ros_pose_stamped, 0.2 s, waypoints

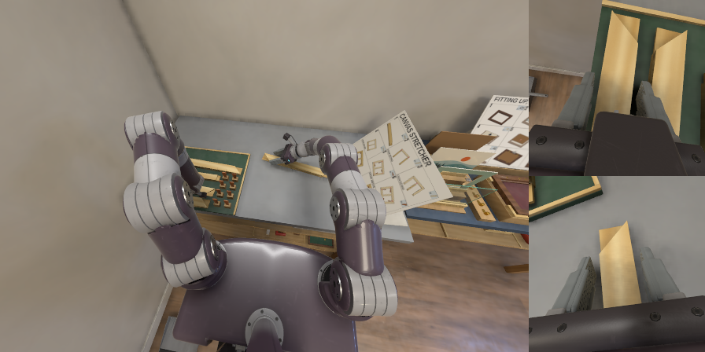R 608 49 25, 15 75 -65, 98 -20 0, 54. L 309 475 33, 1 71 -71, 100 -2 0, 53. Base. Camera 14 12 735, 55 8 -83, 15 -99 0
right_pose: {position: {x: 0.6076, y: 0.0491, z: 0.0254}, orientation: {x: -0.703, y: -0.573, z: -0.326, w: 0.265}}
right_gripper: {position: 0.0541}
left_pose: {position: {x: 0.3087, y: 0.4753, z: 0.0333}, orientation: {x: -0.659, y: -0.648, z: -0.272, w: 0.268}}
left_gripper: {position: 0.0526}
base: {forward: 0.0000, left: 0.0000, turn_left: 0.000}

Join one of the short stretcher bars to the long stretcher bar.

right_pose: {position: {x: 0.6078, y: 0.0490, z: 0.0256}, orientation: {x: -0.703, y: -0.573, z: -0.326, w: 0.265}}
right_gripper: {position: 0.0141}
left_pose: {position: {x: 0.3089, y: 0.4751, z: 0.0332}, orientation: {x: -0.658, y: -0.647, z: -0.274, w: 0.271}}
left_gripper: {position: 0.0126}
base: {forward: -0.0001, left: 0.0001, turn_left: 0.000}
